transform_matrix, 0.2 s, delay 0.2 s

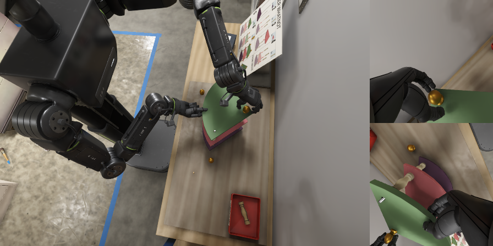R 461 -4 235, 97 25 3, 1 9 -100, 7, tips 13 31 103, 19 50 105, 5 51 104, -9 36 47, -18 35 43. L 616 13 263, -1 0 -100, -100 9 1, 38, tips 13 -14 105, 20 -65 105, 6 -66 105, -8 -33 51, -18 -33 45. Base. Camera 491 -308 941, -14 32 -94, 98 17 -8
right matrix: 0.250 0.010 0.968 0.461 -0.965 0.085 0.248 -0.004 -0.080 -0.996 0.031 0.235; gripper: 0.007; thumb: 0.013 0.031 0.103; index: 0.019 0.050 0.105; middle: 0.005 0.051 0.104; ring: -0.009 0.036 0.047; little: -0.018 0.035 0.043
left matrix: -0.094 -0.996 -0.012 0.616 -0.996 0.094 -0.004 0.013 0.005 0.012 -1.000 0.263; gripper: 0.038; thumb: 0.013 -0.014 0.105; index: 0.020 -0.065 0.105; middle: 0.006 -0.066 0.105; ring: -0.008 -0.033 0.051; little: -0.018 -0.033 0.045
base: 0.000 0.000 0.000

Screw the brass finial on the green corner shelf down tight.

right matrix: 0.248 0.012 0.969 0.461 -0.965 0.087 0.246 -0.005 -0.081 -0.996 0.034 0.236; gripper: 0.000; thumb: 0.016 0.046 0.097; index: 0.019 0.042 0.102; middle: 0.004 0.043 0.101
left matrix: 0.568 -0.823 0.004 0.617 -0.823 -0.568 -0.003 0.012 0.005 -0.002 -1.000 0.264; gripper: 0.024; thumb: 0.013 -0.022 0.105; index: 0.020 -0.057 0.105; middle: 0.006 -0.058 0.105; ring: -0.009 -0.034 0.055; little: -0.018 -0.033 0.049
